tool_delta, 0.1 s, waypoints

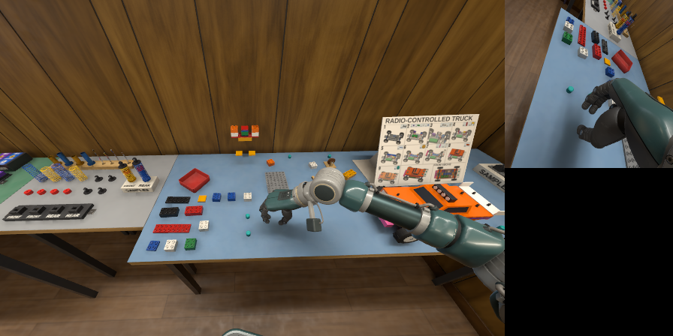R 71 497 291, -2 100 1, -95 -2 31, 27, tips 15 26 124, 24 68 126, 6 68 126, -10 40 66, -21 39 60. Base. Camera 1396, 0 67 74, 100 0 0

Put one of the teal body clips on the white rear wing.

R533573529499501478501t500500500i500500500m500500500l500500500 B500500500
